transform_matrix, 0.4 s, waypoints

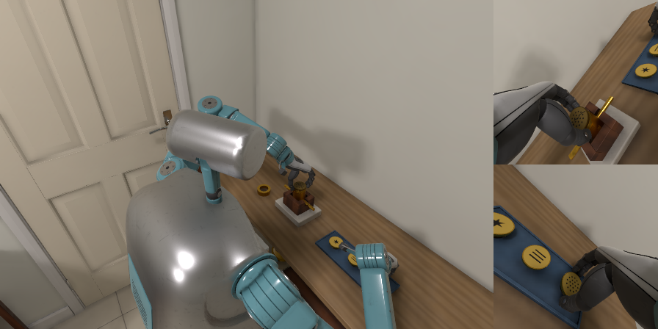R 499 -267 851, 0 0 -100, 100 -7 0, 54, tips 15 13 124, 21 82 125, 4 83 125. L 514 113 957, 0 0 -100, -96 29 0, 48, tips 16 -17 124, 21 -79 125, 4 -83 125. Base. Camera -109 -479 1676, 44 68 -59, 83 -56 -3
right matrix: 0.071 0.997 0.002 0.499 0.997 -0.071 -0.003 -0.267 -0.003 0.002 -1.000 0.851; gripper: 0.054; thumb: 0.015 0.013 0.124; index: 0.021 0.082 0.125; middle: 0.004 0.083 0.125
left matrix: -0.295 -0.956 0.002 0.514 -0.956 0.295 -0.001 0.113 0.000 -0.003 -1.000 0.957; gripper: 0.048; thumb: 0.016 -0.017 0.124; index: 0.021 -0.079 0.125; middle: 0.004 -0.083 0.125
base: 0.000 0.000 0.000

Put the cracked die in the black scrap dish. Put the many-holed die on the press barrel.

right matrix: 0.071 0.997 0.002 0.499 0.997 -0.071 -0.002 -0.267 -0.002 0.002 -1.000 0.850; gripper: 0.060; thumb: 0.015 0.009 0.125; index: 0.021 0.084 0.126; middle: 0.004 0.084 0.125
left matrix: -0.296 -0.955 0.002 0.514 -0.955 0.296 -0.003 0.113 0.002 -0.003 -1.000 0.956; gripper: 0.061; thumb: 0.015 -0.009 0.124; index: 0.021 -0.084 0.125; middle: 0.004 -0.085 0.125
